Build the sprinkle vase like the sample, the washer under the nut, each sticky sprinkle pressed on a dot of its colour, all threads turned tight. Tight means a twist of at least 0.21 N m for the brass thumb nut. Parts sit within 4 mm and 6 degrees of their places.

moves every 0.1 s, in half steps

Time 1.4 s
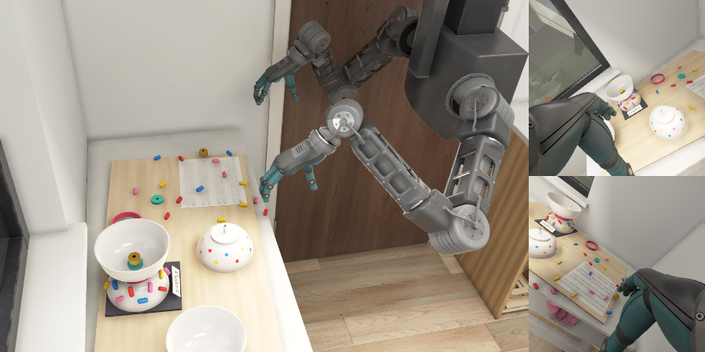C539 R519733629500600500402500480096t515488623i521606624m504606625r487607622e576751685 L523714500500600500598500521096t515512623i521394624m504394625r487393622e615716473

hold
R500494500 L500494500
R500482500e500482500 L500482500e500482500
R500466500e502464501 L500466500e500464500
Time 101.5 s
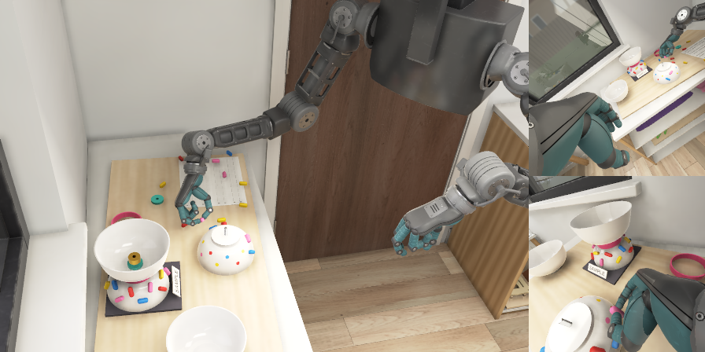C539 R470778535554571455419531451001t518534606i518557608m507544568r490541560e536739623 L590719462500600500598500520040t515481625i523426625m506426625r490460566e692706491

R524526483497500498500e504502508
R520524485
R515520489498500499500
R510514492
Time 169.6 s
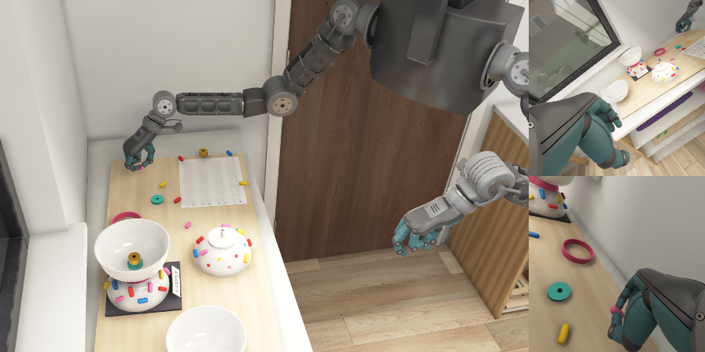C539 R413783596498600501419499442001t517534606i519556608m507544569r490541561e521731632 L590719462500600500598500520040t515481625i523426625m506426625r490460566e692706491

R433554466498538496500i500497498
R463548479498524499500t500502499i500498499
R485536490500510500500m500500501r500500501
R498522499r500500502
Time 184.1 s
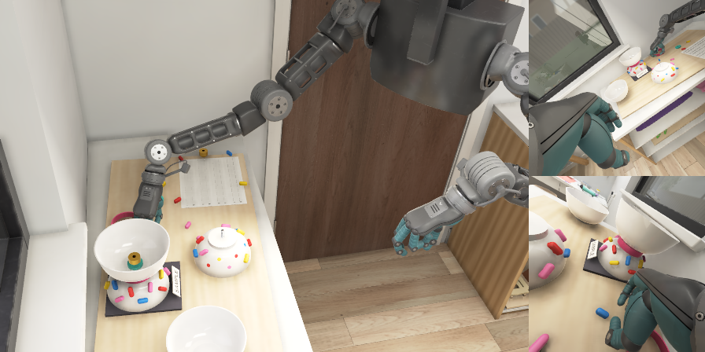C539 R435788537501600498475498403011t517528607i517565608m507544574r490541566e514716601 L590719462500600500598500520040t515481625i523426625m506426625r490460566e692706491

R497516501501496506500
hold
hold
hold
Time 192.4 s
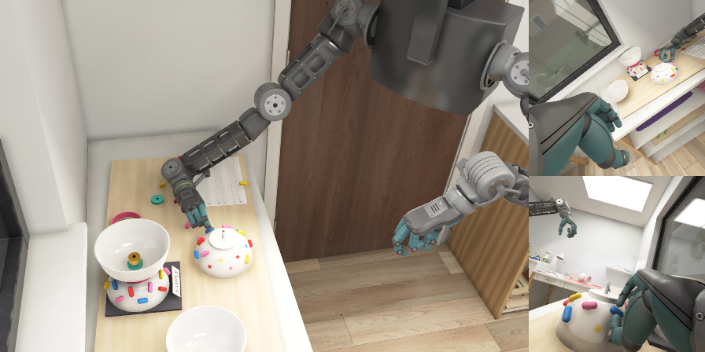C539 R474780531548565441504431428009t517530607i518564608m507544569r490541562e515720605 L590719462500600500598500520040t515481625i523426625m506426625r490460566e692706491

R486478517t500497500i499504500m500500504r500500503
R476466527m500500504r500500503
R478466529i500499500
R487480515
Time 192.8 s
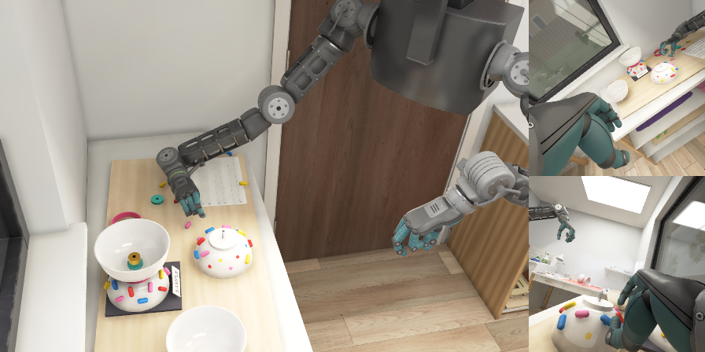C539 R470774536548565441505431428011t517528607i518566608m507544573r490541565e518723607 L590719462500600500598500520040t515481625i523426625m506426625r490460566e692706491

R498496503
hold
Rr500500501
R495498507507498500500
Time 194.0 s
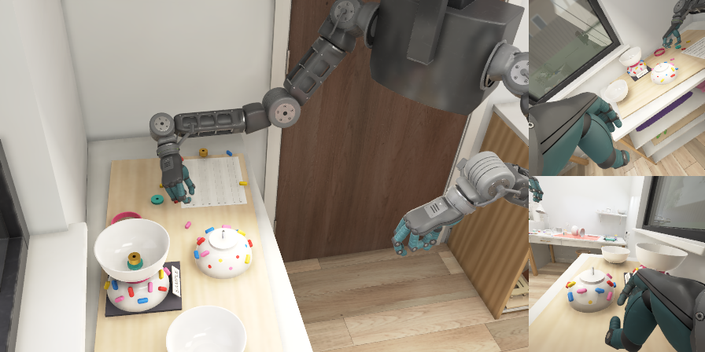C539 R459771554546588485487490401011t518528607i518566608m506544574r490541566e522727610 L590719462500600500598500520040t515481625i523426625m506426625r490460566e692706491

R481486535544532506500e518522530
R483484535540538508500e522524532
R486484534535540512500
R486482531530542516500e528524526
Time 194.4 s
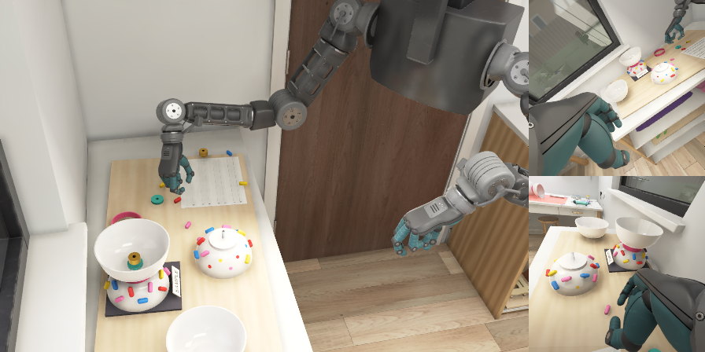C539 R455769561538593498463514408011t518528607i518566608m506544574r490541566e527732615 L590719462500600500598500520040t515481625i523426625m506426625r490460566e692706491

R487480533526546518500e526524540
R488478535520548521500e533526537
R491476538515546525500e536524539
R493472539510546528500e538522548
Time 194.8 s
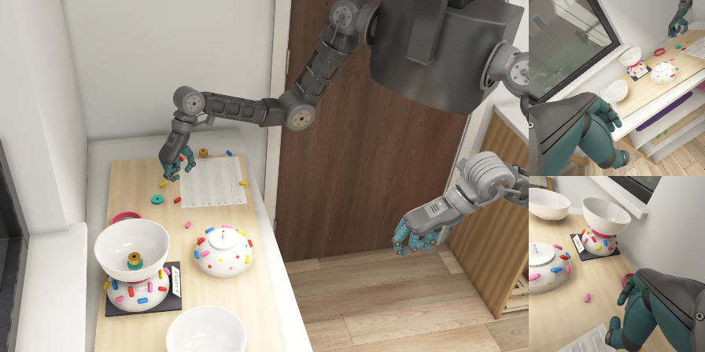C539 R452763570520598503428517433011t518528607i518566608m506544574r490541566e534738623 L590719462500600500598500520040t515481625i523426625m506426625r490460566e692706491

R493466542505546532500e541522546
R494466540500540529500e536518547
R500472529500528522500e522510542
R499482519500516514500
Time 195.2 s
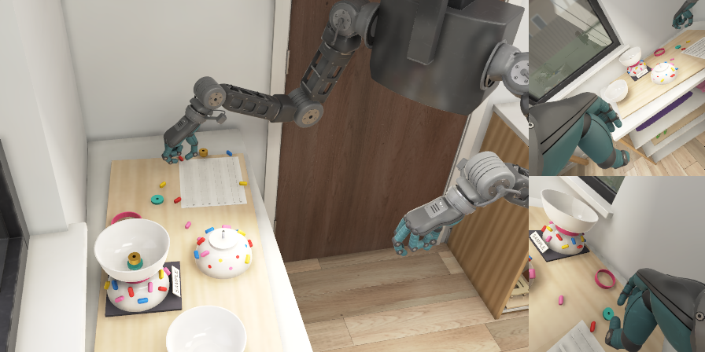C539 R450757577501600501411501454011t518528607i518566608m506544574r490541566e541741634 L590719462500600500598500520040t515481625i523426625m506426625r490460566e692706491

hold
R499500502
hold
hold
hold
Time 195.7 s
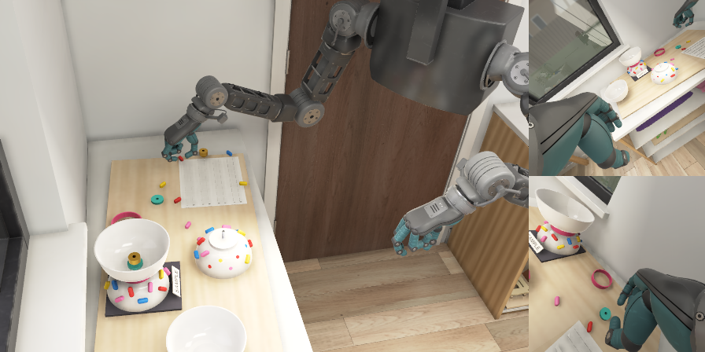C539 R450756578500600500411500455011t518528607i518566608m506544574r490541566e542742634 L590719462500600500598500520040t515481625i523426625m506426625r490460566e692706491

R508476503500494500500
R516456509500486500500
R537466521500470500500
R558492532500454500500
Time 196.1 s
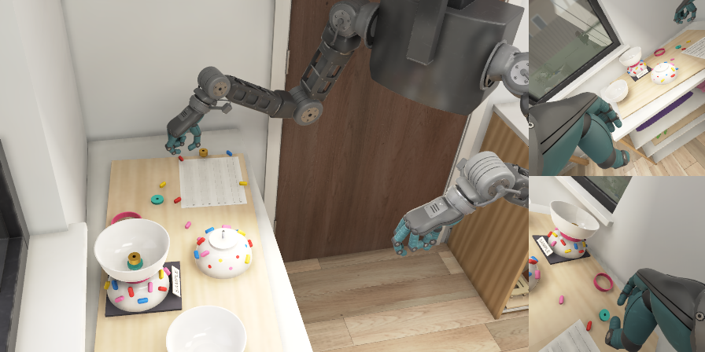C539 R454750580500600500417500445011t518528607i518566608m506544574r490541566e542741638 L590719462500600500598500520040t515481625i523426625m506426625r490460566e692706491

R572520540500446500500
R575540542498444499500
R577554541498446499500
R575566542498446499500
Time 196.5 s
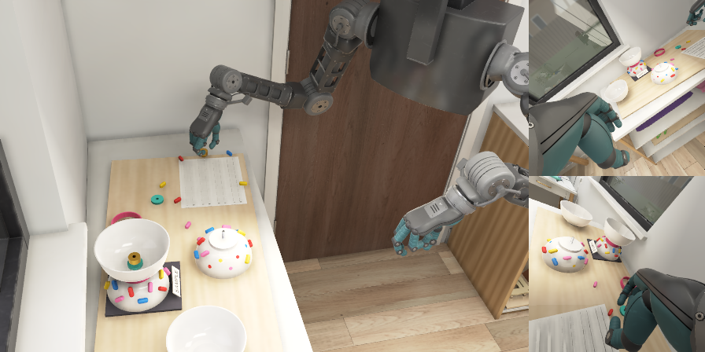C539 R470757589499600499445499416011t517528607i518566608m506544574r490541566e553742654 L590719462500600500598500520040t515481625i523426625m506426625r490460566e692706491

R575576542498444499500
R572584540500446500500
R564596534499448502500e541484543
R554600530498450499500e527488528
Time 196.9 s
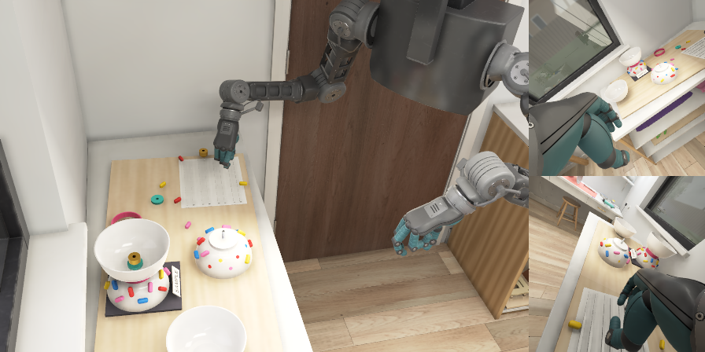C539 R484773597499600499478499402011t517528607i518566608m506544574r490541566e563738667 L590719462500600500598500520040t515481625i523426625m506426625r490460566e692706491

R534580518498466499500
R512550508500486500500
R502522501500496500500
R501506498
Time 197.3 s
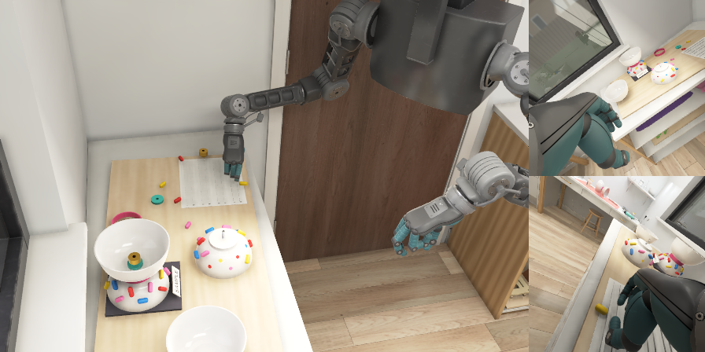C539 R490788600500600498499498400011t517528607i518566608m506544574r490541566e565737669 L590719462500600500598500520040t515481625i523426625m506426625r490460566e692706491

hold
hold
R513512495
R526524491
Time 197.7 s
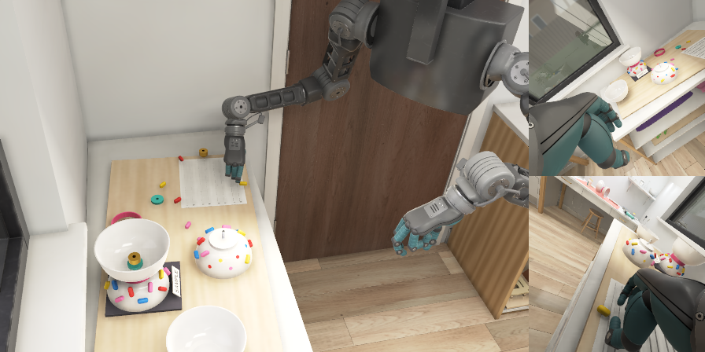C539 R491789600500600498499498400011t517528607i518566608m506544574r490541566e566737669 L590719462500600500598500520040t515481625i523426625m506426625r490460566e692706491

R525530493502502501500
R515528496
R504520498500500500500
R501514498
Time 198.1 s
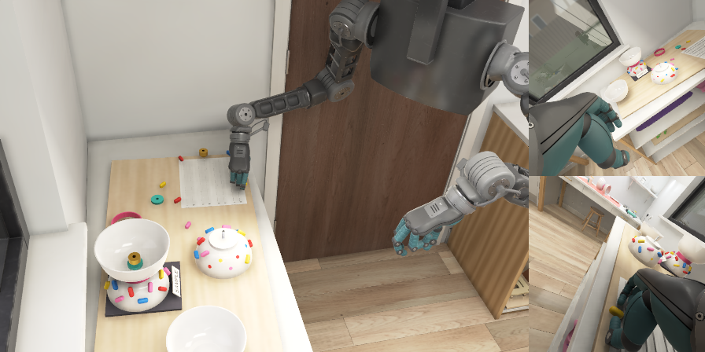C539 R495795599500600498498498400011t517528607i518566608m506544574r490541566e569738668 L590719462500600500598500520040t515481625i523426625m506426625r490460566e692706491

hold
R500504500
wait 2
Rt500505500i500495500
R503500499
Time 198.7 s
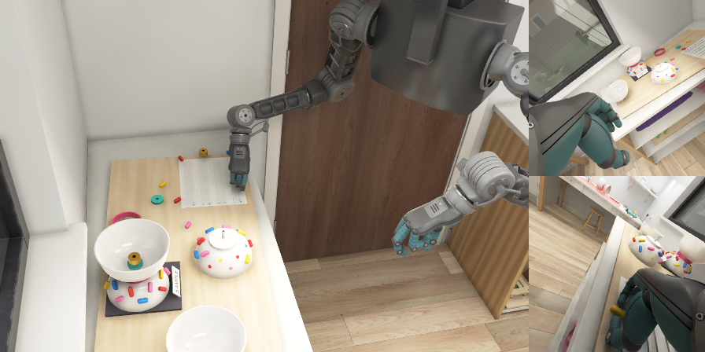C539 R495796598500600498498498400010t518529607i518565608m506544574r490541566e569738668 L590719462500600500598500520040t515481625i523426625m506426625r490460566e692706491

Ri500495500
Ri501495500
R500496500t500501500
Rt500502500
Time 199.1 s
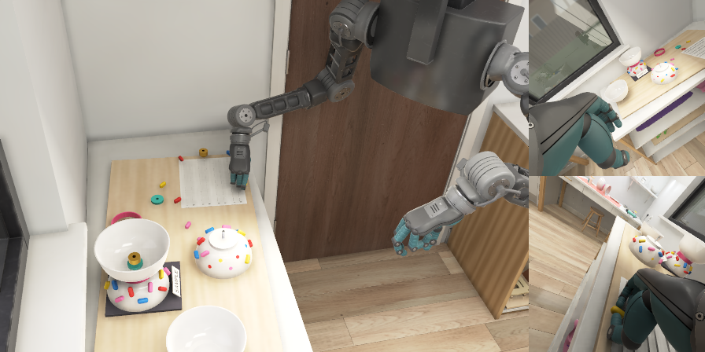C539 R495796598500600498498498400002t518533607i519559608m506544574r490541566e569738668 L590719462500600500598500520040t515481625i523426625m506426625r490460566e692706491

R500496500t500503500
R500494500t500501498i500497498m500500499r500500499
R500494500t501503497i501494497m501500497r500500497
R500494500t501505496i501493496
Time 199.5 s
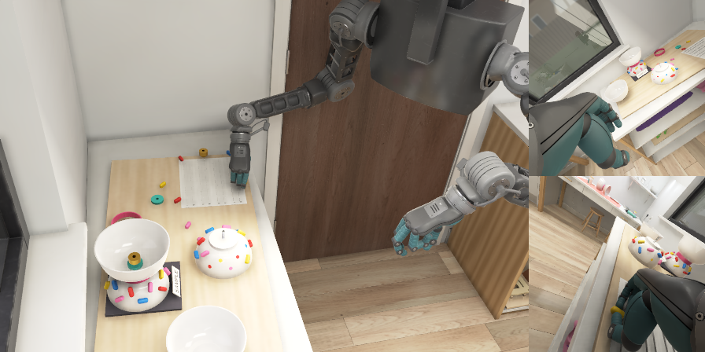C539 R495795598500600498498498400001t518534606i519557607m506544573r490541565e569738668 L590719462500600500598500520040t515481625i523426625m506426625r490460566e692706491

R500492500i501494497m500500497r500500497
R500488500t500506497i501493497m500500497r500500497
Rt500506498m500500497r500500497
Rt500505498i501494497m500500497r500500497
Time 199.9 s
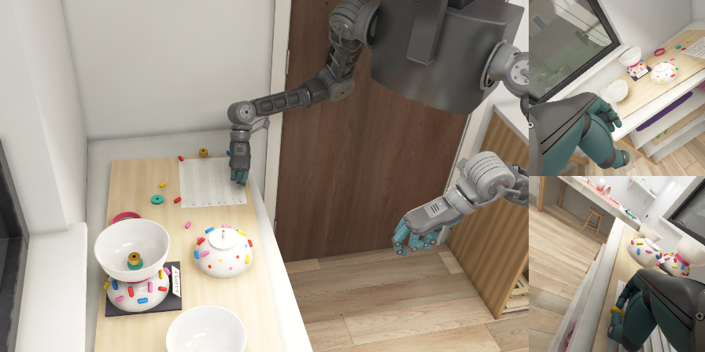C539 R495793598500600498498498400001t518534606i519556608m506544569r490541562e569738669 L590719462500600500598500520040t515481625i523426625m506426625r490460566e692706491

Rt500504498i501495497m500500497r500500497
Rt500503499i501496498m500500497
R500496500t500502499i501497498m500500497r500501498
R497476498499504497500t500501500i501498499m500501499r500501500
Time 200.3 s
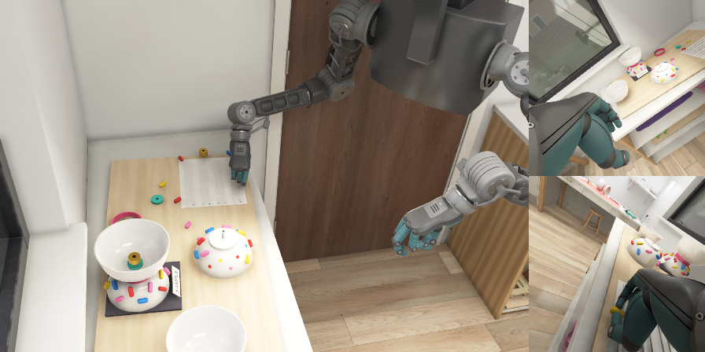C539 R495793598500600498498498400001t518534606i519556608m507544565r490541558e569738669 L590719462500600500598500520040t515481625i523426625m506426625r490460566e692706491

R491454492496508492500i500498499m500500502r500501501
R483446479489518485500m500500503r500500502
R477452467483530476500t500501499i500499499m500500503r500499503e483510479
R474464460479536471500m500500503e478508480
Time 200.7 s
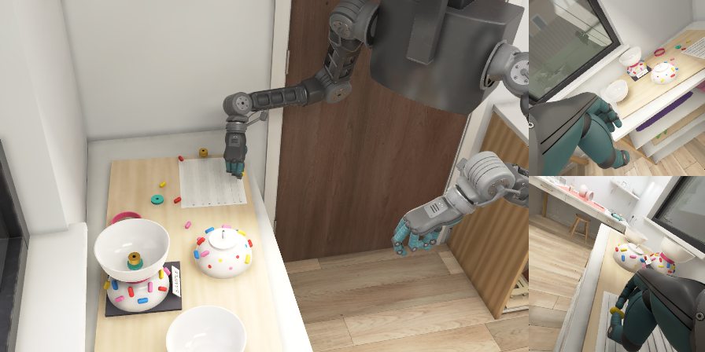C539 R492782594510599490484491402001t518534607i519556608m507544567r490541560e566739666 L590719462500600500598500520040t515481625i523426625m506426625r490460566e692706491

R471476458477536470500r500500502e480512472
R469484457477536470500i500498499e484512467
R470490452477536470500t500502499i501497499e483508476
R470496452479536471500t500503499i501496499m500500498r500500498e487508474
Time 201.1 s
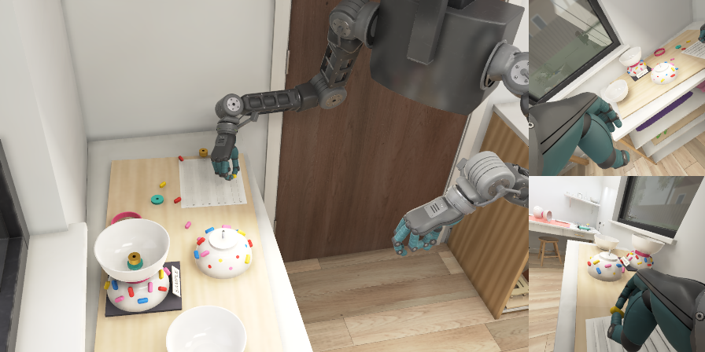C539 R487778583527591468455483412001t518534606i519557608m507544569r490541562e562741661 L590719462500600500598500520040t515481625i523426625m506426625r490460566e692706491

R470500452479536471500m500500497e489508473
R473502447479536471500i500496498r500501497e493508475
R475506449479536471500t500502499i500497498r500501499e492506480
R476508447479536471500i500498499m500500501e490504486
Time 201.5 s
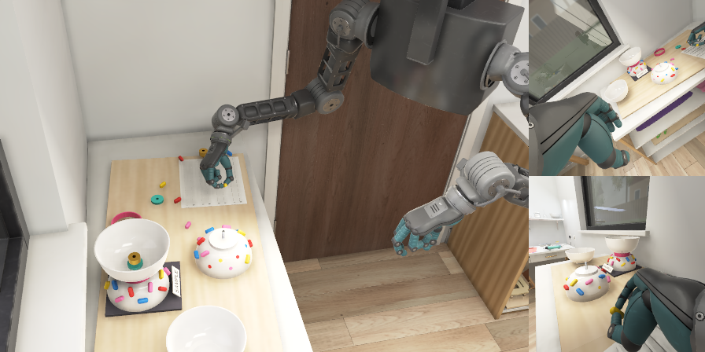C539 R481778571535577447429484431001t518534606i519556608m507544567r490542559e560742655 L590719462500600500598500520040t515481625i523426625m506426625r490460566e692706491

R477510445479536471500t500501500m500500502r500499502e490500490
R479512442477536470500e490502490
R481514439477536470500m500500502r500499503e490502486
R488520433479538471500m500500503e495504479
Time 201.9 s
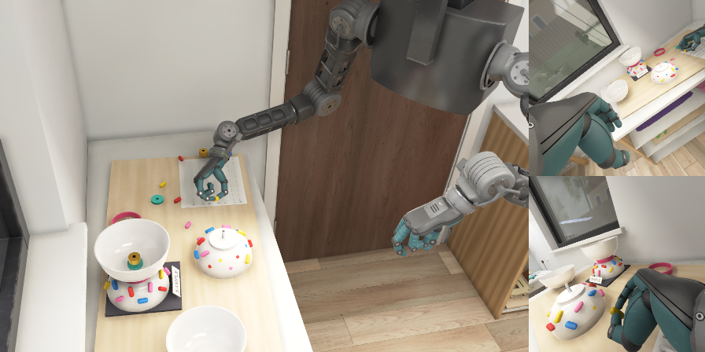C539 R476780558533558426411493455001t518534607i519556608m507544569r490541561e557743653 L590719462500600500598500520040t515481625i523426625m506426625r490460566e692706491

R494522431480536472500i500499499r500500502e499506473
R503520443486524481500t500501499r500500502e501506474
R504514462493510493500m500500501e496502485
R502508482498504499500e493500495
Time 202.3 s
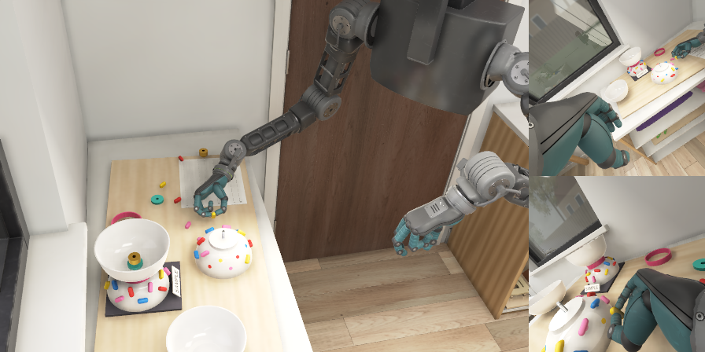C539 R476783545526546415404503472001t518534607i519556608m507544571r490541564e556744648 L590719462500600500598500520040t515481625i523426625m506426625r490460566e692706491

Rm500500501
Rt500501499
Rt500502499i501498499
Rm500500499r500500499
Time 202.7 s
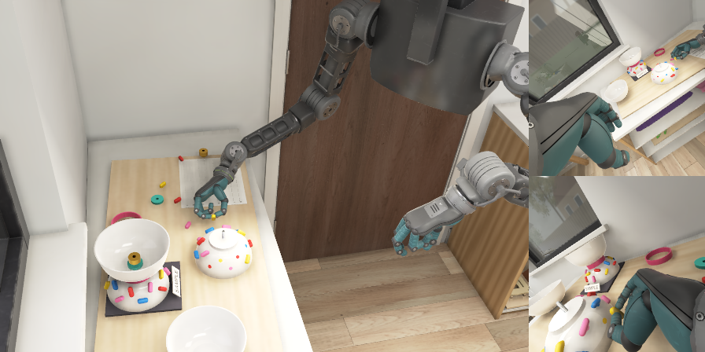C539 R476784545526546415404503473001t518534606i519556608m507544572r490541564e556744648 L590719462500600500598500520040t515481625i523426625m506426625r490460566e692706491

hold
R502500501i500498499
Rt500501500r500500499
hold
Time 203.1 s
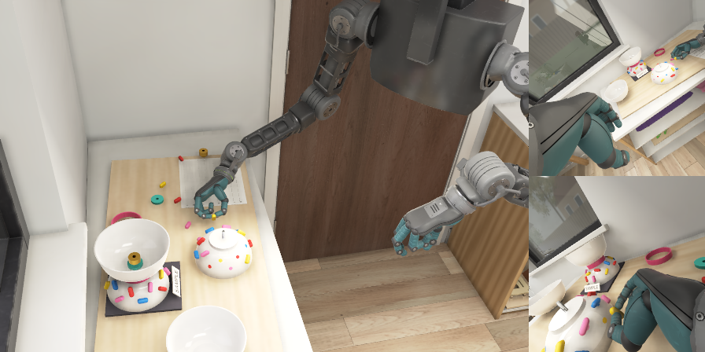C539 R476784545526546415404503472001t518534606i519556608m507544571r490541563e556744648 L590719462500600500598500520040t515481625i523426625m506426625r490460566e692706491

hold
R504506483504496498500
R508512467507492497500t500501500r500500501
R508514464m500500501
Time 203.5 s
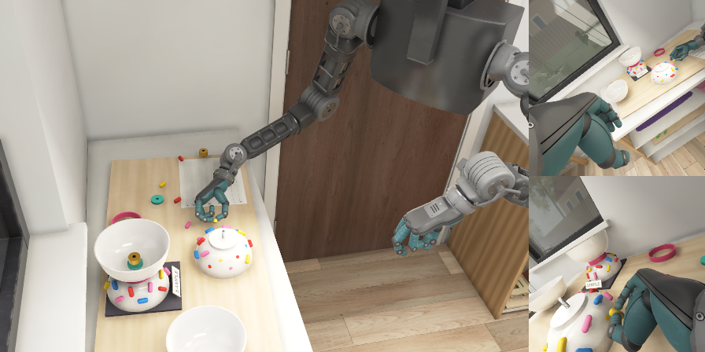C539 R477785543528547416405504470001t518534607i519556608m507543571r490541562e554744646 L590719462500600500598500520040t515481625i523426625m506426625r490460566e692706491

R506514470503496499500
R509512477i500499500r500500501
R505508482e491498496
R504506488
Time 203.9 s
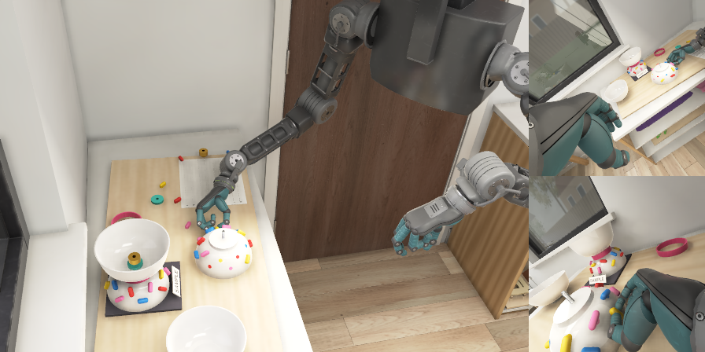C539 R478788536530549418405505468001t518534607i519556608m507543572r490541564e552744643 L590719462500600500598500520040t515481625i523426625m506426625r490460566e692706491

R502504494m499500501
hold
hold
Rr500500501
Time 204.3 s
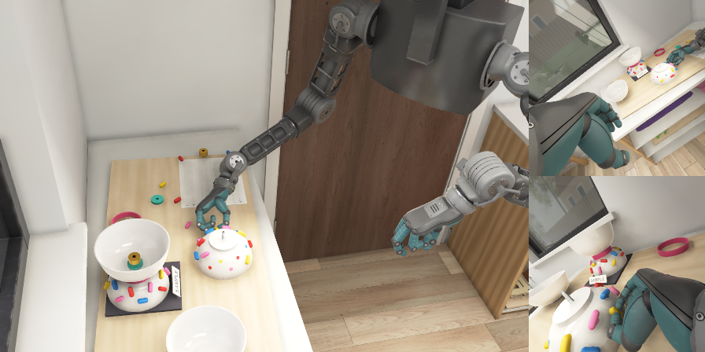C539 R478788536530549418405505468001t518534606i519556608m506543573r490541564e552744643 L590719462500600500598500520040t515481625i523426625m506426625r490460566e692706491

hold
Rt499500500
Rt499500500i500499500
R502502501t500499500i500501500r500500499
R499500504t501496501i500503500
R499498509t500494501i499506500
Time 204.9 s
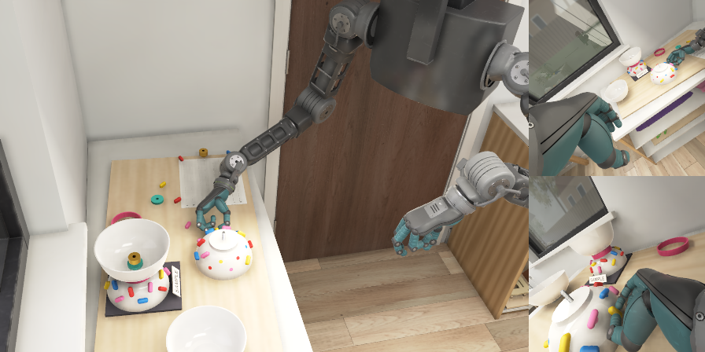C539 R478788536530549418405505468004t518531607i519558608m506543573r490541564e552744643 L590719462500600500598500520040t515481625i523426625m506426625r490460566e692706491

R495494514t499489500i498516499m500500501r500500501
R494490520t499491500i498513499
R487482537
R483480549t500499499m500500501r500499501
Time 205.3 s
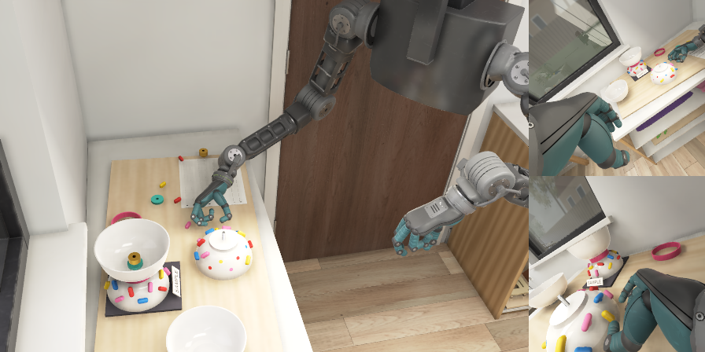C539 R476785542530549418405505468021t517521607i517572607m506543574r490541565e552743647 L590719462500600500598500520040t515481625i523426625m506426625r490460566e692706491

R489486536
hold
hold
hold
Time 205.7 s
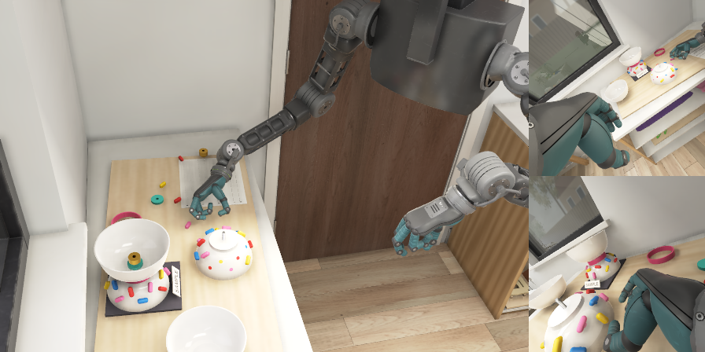C539 R475784545530549418405505468020t517522606i517572607m506543574r490540566e552742650 L590719462500600500598500520040t515481625i523426625m506426625r490460566e692706491

hold
R496500499 L496500499 B499501500
R489500498 L491500499 B497503500
R485500497 L487500498 B495505500
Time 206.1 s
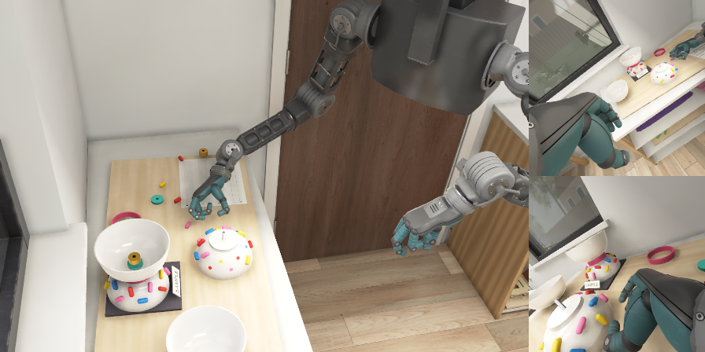C539 R475784545530549418405505468020t517522606i517572607m506543574r490540566e552742650 L590719462500600500598500520040t515481625i523426625m506426625r490460566e692706491

R483500496 L483500496 B492506500
R479500495 L477500494 B490507500
R475500497 L473500496 B490508500
R473500493 L473500493 B489509500
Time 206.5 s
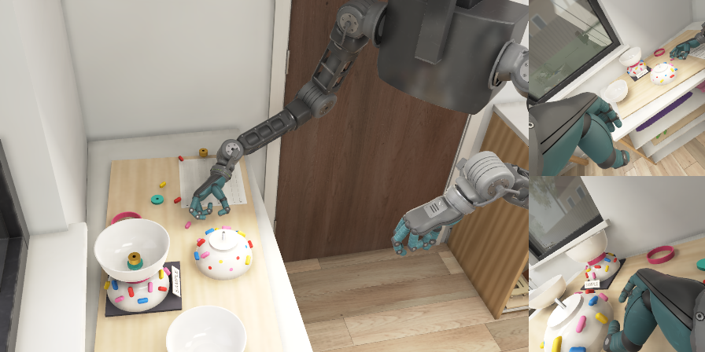C539 R475784546530549418405505468020t517522606i517572607m506543574r490540566e553742649 L590719462500600500598500520040t515481625i523426625m506426625r490460566e692707490

R471500492 L473500493 B489509500
R475502495 L475500495 B489509500
R475500495 L475500495 B490509500
R477498494 L476500496 B491508500
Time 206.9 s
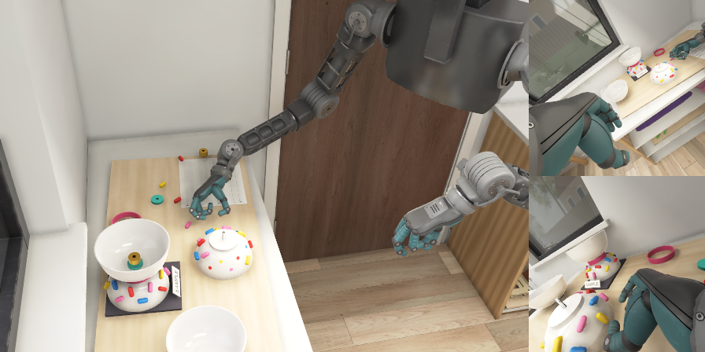C539 R475784545530549418405505468020t517522606i517572607m506543574r490540566e554741646 L590719462500600500598500520040t515481625i523426625m506426625r490460566e692707490

R482500495 L482498495 B492506500
R487500498 L485500497 B494504500
R491498499 L491502499 B497502500
R494500498
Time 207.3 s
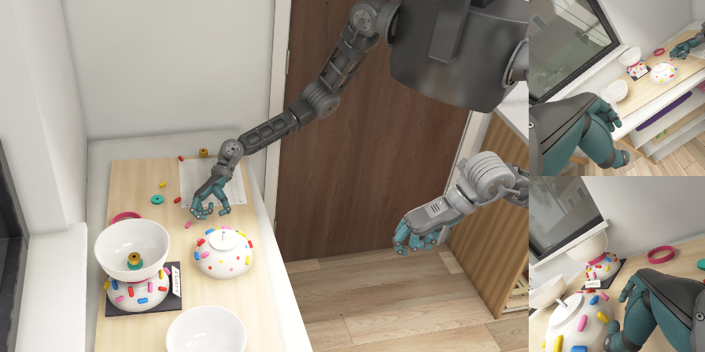C539 R476784546530549418405505468020t517522606i517572607m506543574r490540566e555740645 L590719462500600500598500520040t515481625i523426625m506426625r490460566e692708491

L498498499
R500500500
hold
hold
hold
